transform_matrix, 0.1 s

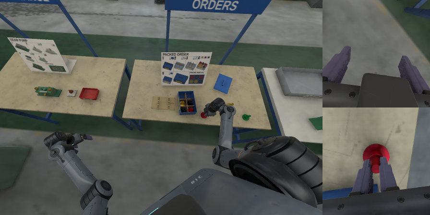R 259 -501 49, 0 0 -100, -88 47 0, 17. L 528 418 135, 0 0 -100, 0 -100 0, 94. Base. Camera 208 -28 925, 31 -18 -93, -51 -86 0
right matrix: -0.468 -0.883 -0.004 0.259 -0.883 0.468 -0.003 -0.501 0.005 0.002 -1.000 0.049; gripper: 0.017
left matrix: 1.000 0.000 0.000 0.528 0.000 -1.000 0.000 0.418 0.000 0.000 -1.000 0.135; gripper: 0.094
base: 0.000 0.000 0.000

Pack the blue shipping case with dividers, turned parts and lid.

right matrix: -0.468 -0.884 -0.004 0.259 -0.884 0.468 -0.004 -0.501 0.005 0.002 -1.000 0.060; gripper: 0.000
